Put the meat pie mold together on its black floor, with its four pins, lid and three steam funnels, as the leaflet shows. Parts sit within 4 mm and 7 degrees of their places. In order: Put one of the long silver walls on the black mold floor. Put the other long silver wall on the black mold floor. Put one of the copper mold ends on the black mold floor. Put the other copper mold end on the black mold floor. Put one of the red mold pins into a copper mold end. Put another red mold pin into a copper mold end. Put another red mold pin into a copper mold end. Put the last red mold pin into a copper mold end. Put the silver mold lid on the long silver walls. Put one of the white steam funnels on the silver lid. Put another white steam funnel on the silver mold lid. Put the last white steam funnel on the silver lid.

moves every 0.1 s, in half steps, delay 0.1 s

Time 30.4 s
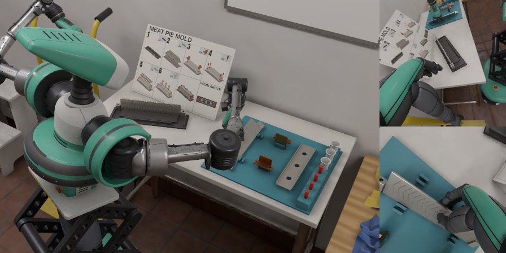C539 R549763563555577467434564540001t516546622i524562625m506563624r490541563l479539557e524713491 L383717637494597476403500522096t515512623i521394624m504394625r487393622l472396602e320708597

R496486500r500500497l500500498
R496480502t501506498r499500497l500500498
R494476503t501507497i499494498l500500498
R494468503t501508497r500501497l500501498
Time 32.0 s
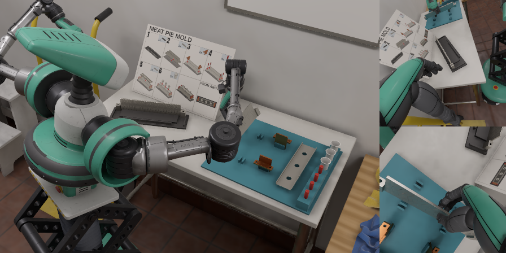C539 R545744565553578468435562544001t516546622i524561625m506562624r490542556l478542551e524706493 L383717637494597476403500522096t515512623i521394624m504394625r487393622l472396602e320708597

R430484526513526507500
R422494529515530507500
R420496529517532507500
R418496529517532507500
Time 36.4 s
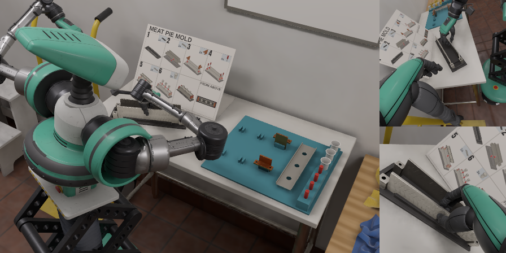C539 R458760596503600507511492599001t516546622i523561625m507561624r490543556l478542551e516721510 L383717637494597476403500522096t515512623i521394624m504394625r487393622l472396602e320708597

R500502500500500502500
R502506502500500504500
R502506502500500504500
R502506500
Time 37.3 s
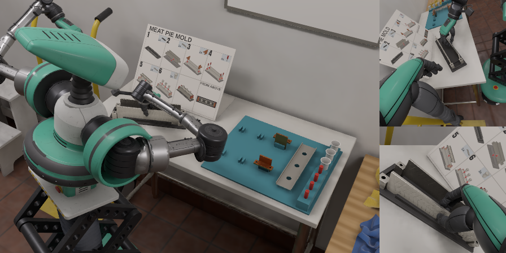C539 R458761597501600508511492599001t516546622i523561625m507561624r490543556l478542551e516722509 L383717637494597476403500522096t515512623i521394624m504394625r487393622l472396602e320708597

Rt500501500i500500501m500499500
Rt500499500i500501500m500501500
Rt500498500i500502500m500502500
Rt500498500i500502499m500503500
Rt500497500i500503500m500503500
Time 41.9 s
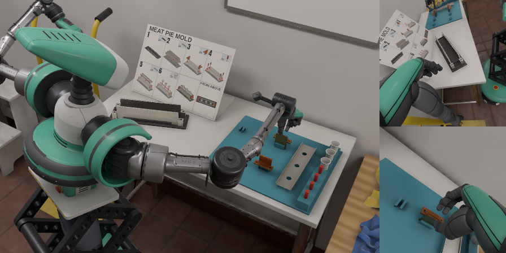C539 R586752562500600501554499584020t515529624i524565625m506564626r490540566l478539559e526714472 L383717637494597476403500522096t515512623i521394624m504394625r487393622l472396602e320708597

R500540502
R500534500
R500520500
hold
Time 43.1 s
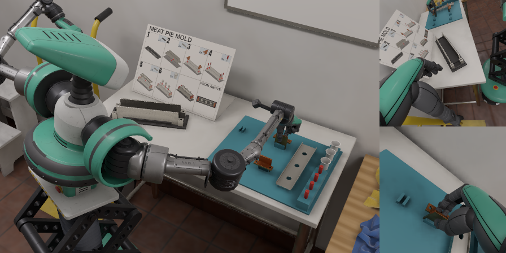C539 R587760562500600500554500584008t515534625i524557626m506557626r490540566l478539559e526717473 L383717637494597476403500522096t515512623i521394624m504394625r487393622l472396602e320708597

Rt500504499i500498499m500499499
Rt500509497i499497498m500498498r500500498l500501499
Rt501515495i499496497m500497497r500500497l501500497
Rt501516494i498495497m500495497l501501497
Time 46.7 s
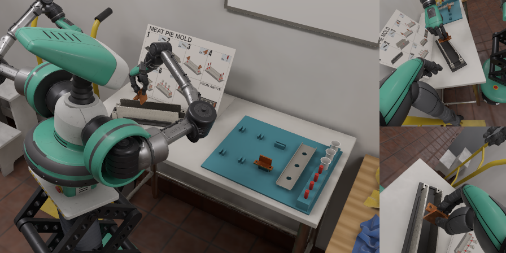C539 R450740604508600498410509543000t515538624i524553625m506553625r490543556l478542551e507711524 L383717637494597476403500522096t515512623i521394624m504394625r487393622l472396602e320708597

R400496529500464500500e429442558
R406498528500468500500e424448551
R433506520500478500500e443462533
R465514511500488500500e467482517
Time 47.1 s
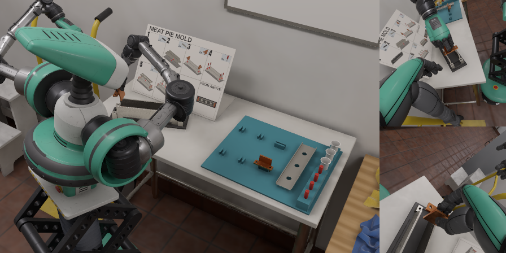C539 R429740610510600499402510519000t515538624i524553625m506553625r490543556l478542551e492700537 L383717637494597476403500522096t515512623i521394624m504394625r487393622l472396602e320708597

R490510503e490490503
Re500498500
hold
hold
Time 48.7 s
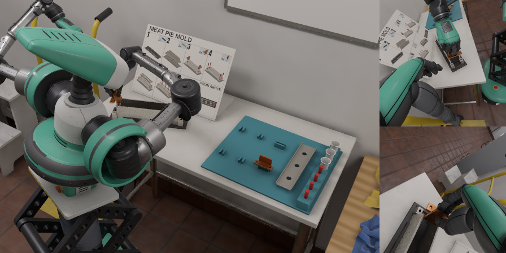C539 R427746608513598514403510521000t515538624i524553625m505553624r490543556l478542551e497697533 L383717637494597476403500522096t515512623i521394624m504394625r487393622l472396602e320708597

R501510512478500504500
R501510514480500504500
R501506508488500503500
hold
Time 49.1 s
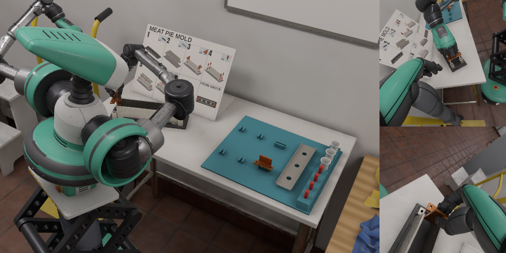C539 R428748610510599502403510520000t515538624i524553625m505553624r490543556l478542551e492700537 L383717637494597476403500522096t515512623i521394624m504394625r487393622l472396602e320707597

hold
hold
R500510500500498500500
R500522502500496500500
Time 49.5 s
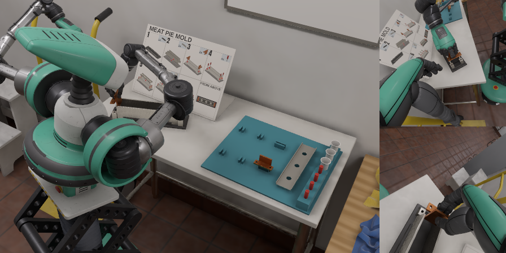C539 R428749610510600500402510520000t515538624i524553625m505553624r490543556l478542551e491700537 L383717637494597476403500522096t515512623i521394624m504394625r487393622l472396602e320707597

R500526502
R502526500500500502500
R508520497501500514500
R512514497504500528500
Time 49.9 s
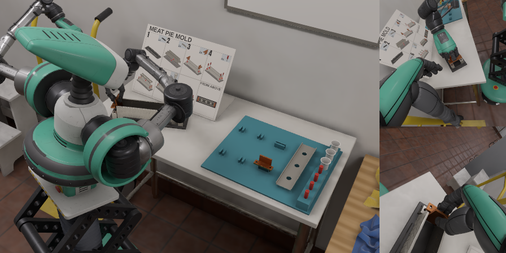C539 R428755610508600500402508518000t515538624i524553625m505553624r490543556l478542551e491704538 L383717637494597476403500522096t515512623i521394624m504394625r487393622l472396602e320707597

R516512497507500534500e538548473
R516514497505500532500e530548475
R508512499e513528487
R502510500500500500500
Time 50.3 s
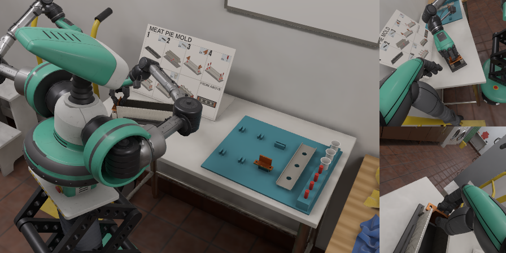C539 R430758609485599504403485518000t515538624i524553625m505554624r490543556l478542551e498713533 L383717637494597476403500522096t515512623i521394624m504394625r487393622l472396602e320708597

R498508500499500492500t501512496m500492496
R498508500499500490500
R500504500
hold
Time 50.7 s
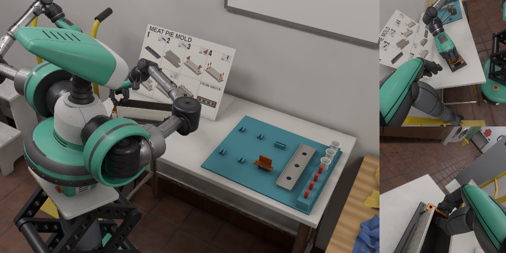C539 R429759610490599503402489518000t515538624i524553625m505553624r490543556l478542551e497713533 L383717637494597476403500522096t515512623i521394624m504394625r487393622l472396602e320708597

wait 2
R500500500498500498500
hold
Rt501510497i499495498m500494497
Rt500503499i500499499m500498499
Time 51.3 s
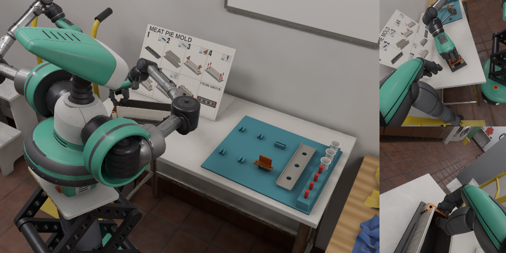C539 R429760610491600502402491518000t515538624i524553625m505553624r490543556l478542551e496713534 L383717637494597476403500522096t515512623i521394624m504394625r487393622l472396602e320708597

R500498500500502500500t500499500i500501500m500501500
Rt500499500i500502500m500502500
Rt500499500i500502500m500502500
Rt500498500i500502500m500502500
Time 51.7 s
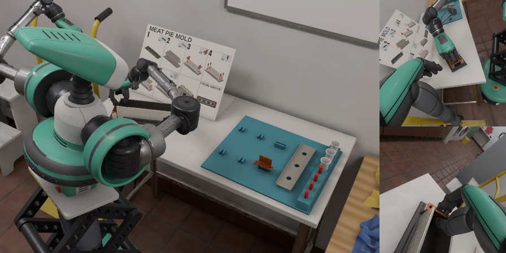C539 R429760610491600502402491519004t515536624i524555625m506555625r490543556l478542551e496713534 L383717637494597476403500522096t515512623i521394624m504394625r487393622l472396602e320708597

Rt500495500i500507500m500505500r500499501l500499501
Rm500506500r500499502
Rr500498506l501498505
Rr500499504l501499504
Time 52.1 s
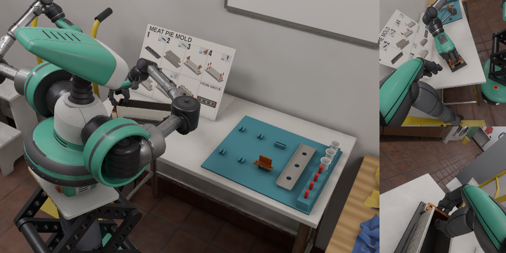C539 R429760610491600502402491519013t515532624i524561625m506560624r490542557l478541552e496713534 L383717637494597476403500522096t515512623i521394624m504394625r487393622l472396602e320708597

R500496500m501501501r500499506l501498504
R500476498r500499505l500500504
R502452496t500498500i500502500m500502500r500498503l500500504
R519444488500508500500r500500502l500500502
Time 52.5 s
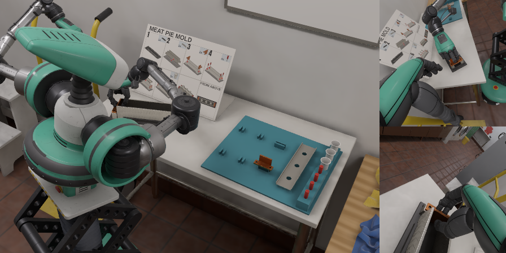C539 R429758610491600502402491519016t515531624i524562625m506563625r490541564l479539557e497712534 L383717637494597476403500522096t515512623i521394624m504394625r487393622l472396602e320708597

R540448476498516500500r500500501l500500501e543468466
R567470462498526500500e565472442
R586490452498534500500e575482421
R594498448498538500500e572488411
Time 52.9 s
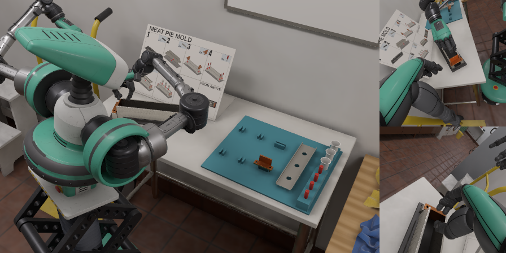C539 R438748605492600503405491530020t515529624i524564625m506564625r490540566l478539559e506706526 L383717637495597476403500522096t515512623i521394624m504394625r487393622l472396602e320708597

R594498448498538498500e564486404
R594500448498538498500e552486405
R594500448496538500500e544486402
R594500448496538500500e534488405
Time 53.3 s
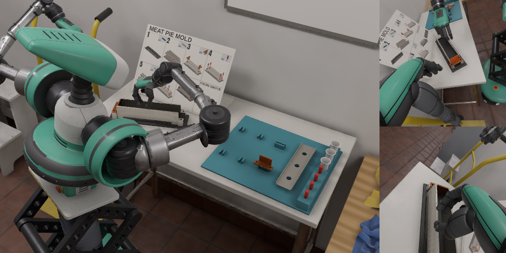C539 R456748595493600504416492553020t515529624i524564625m506564625r490540566l478539559e520703505 L383717637494597476403500522096t515512623i521394624m504394625r487393622l472396602e320708597

R594500448498536498500e526486403
R594500448498536498500
R592500448496538498500
R592500448496538498500
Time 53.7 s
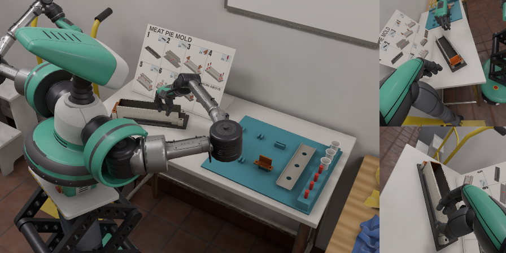C539 R476748584494600505434493575020t515529624i524564625m506564625r490540566l478539559e526701484 L383717637494597476403500522096t515512623i521394624m504394625r487393622l472396602e320708597

R592500448498538498500
R594500448498538500500e493494418
R594498448498536500500
R592498448496536498500
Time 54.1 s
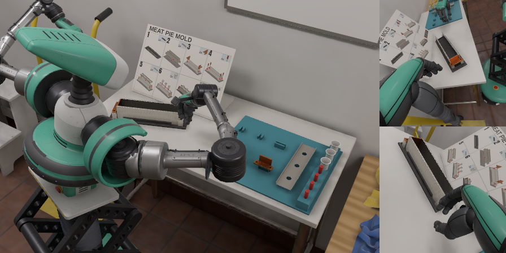C539 R499748571496600504462494592020t515529624i524564625m506564625r490540566l478539559e525700464 L383717637494597476403500522096t515512623i521394624m504394625r487393622l472396602e320708597

R592500448496538498500
R592500448498538498500
R594500448498538498500
R594500448498538498500e482500457
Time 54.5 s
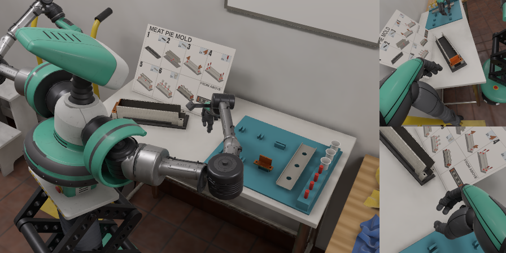C539 R519748560497600504489496599020t515529624i524564625m506564625r490540566l478539559e522701450 L383717637494597476403500522096t515512623i521394624m504394625r487393622l472396602e320708597

R592500448496538498500e483496461
R592498448496538498500e483498465
R594500448498538498500
R592500446498538498500
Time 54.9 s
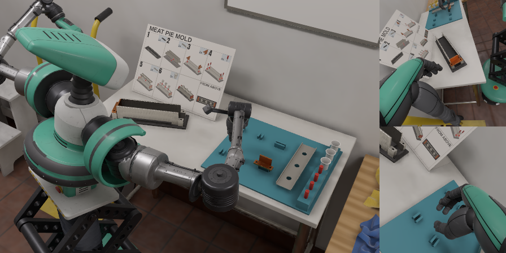C539 R540748548499600502518498598020t515529624i524564625m506564625r490540566l478539559e518702441 L383717637494597476403500522096t515512623i521394624m504394625r487393622l472396602e320708597

R590502448498536500500
R588500452498536498500
R580502455498534498500
R553512469498522498500
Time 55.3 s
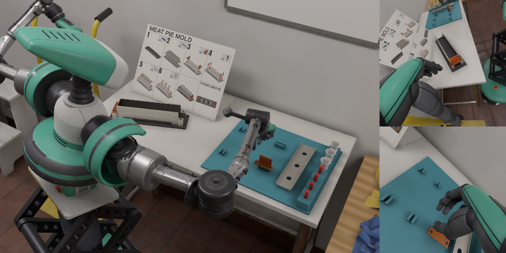C539 R557748538499600502541499591020t515529624i524564625m506564625r490540566l478539559e516703437 L383717637494597476403500522096t515512623i521394624m504394625r487393622l472396602e320707597

R525522486498510498500
R508516495
R502504500
hold
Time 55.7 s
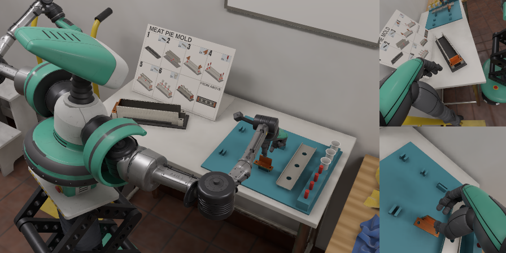C539 R567751532500600500554500584020t515529624i524564625m506564625r490540566l478539559e516703437 L383717637494597476403500522096t515512623i521394624m504394625r487393622l472396602e320707597

hold
R498518500502500502500
R496538498
R498544496
R500536498
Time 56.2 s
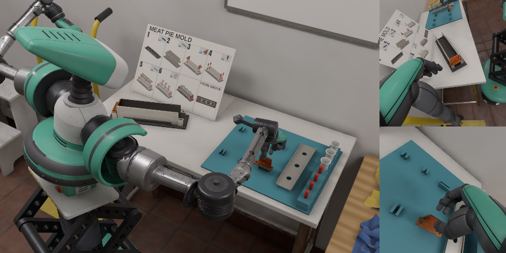C539 R567756532499600501554499584020t515529624i524564625m506564625r490540566l478539559e515704436 L383717637494597476403500522096t515512623i521394624m504394625r487393622l472396602e320707597

R500522500
hold
hold
Rt501503500i500498500m500498500
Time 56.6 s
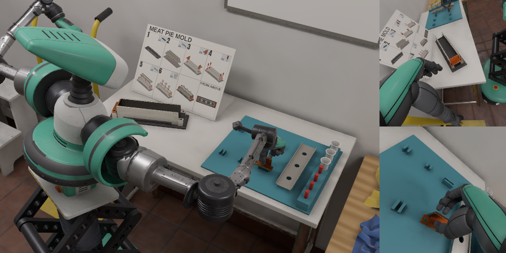C539 R567760532499600501554499584020t514529624i524564625m506564625r490540566l478539559e515705436 L383717637494597476403500522096t515512623i521394624m504394625r487393622l472396602e320707597

Rt501505500i500496500m500496500
hold
Rt501506500i500496500m500496500
Rt500505500i500496500m500496500
Rt500506499i500496500m500496500
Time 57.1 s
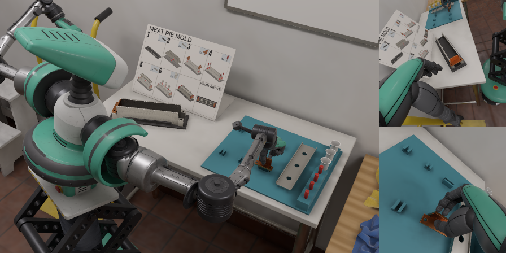C539 R567760532499600501554499584013t515532625i524560625m506560625r490540566l478539559e515705436 L383717637494597476403500522096t515512623i521394624m504394625r487393622l472396602e320707597

Rt500507499i499495500m500496500
Ri499495500m500496500
Rt500501500i500495500m500496500
Ri500496500m500496500
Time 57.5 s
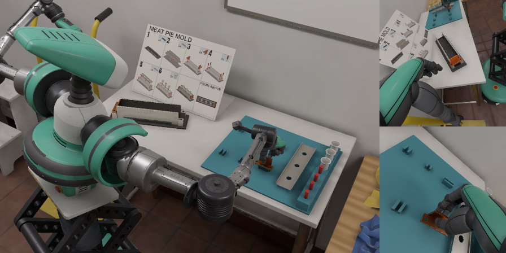C539 R567760532499600501554499584004t515536625i524555625m506555625r490540566l478539559e515705436 L383717637494597476403500522096t515512623i521394624m504394625r487393622l472396602e320707597

Rt501505499i500499500m500500499
Rt501511497i499498499m500499499r500500498l501500499
Rt502517494i498495497m500497497r500500497l501500497
Ri498493497m500495498
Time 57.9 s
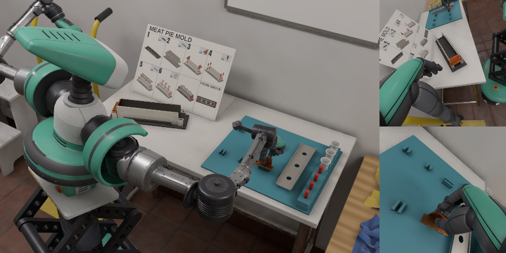C539 R567760532499600501554499584002t515536625i524553626m506554625r490540565l478539559e516705437 L383717637494597476403500522096t515512623i521394624m504394625r487393622l472396602e320707597

Rt502515495m500494498r500500497l501500497
R502496502r500500497l501501498
R502486502l501501498
R500466500i498492497r500500497l500500498
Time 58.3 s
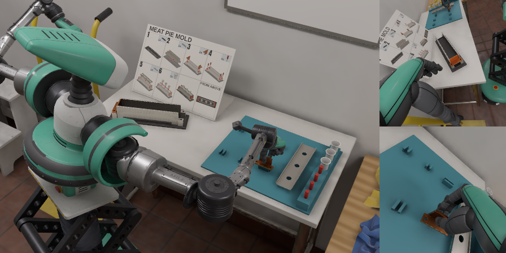C539 R567760532499600501554500584000t515538624i524553625m506553625r490540561l479539556e515705437 L383717637494597476403500522096t515512623i521394624m504394625r487393622l472396602e320707597

R498446500
R492432505500496500500m499494497r500501497l500500498e502480502
R487426511500490500500
R480436520502484500500
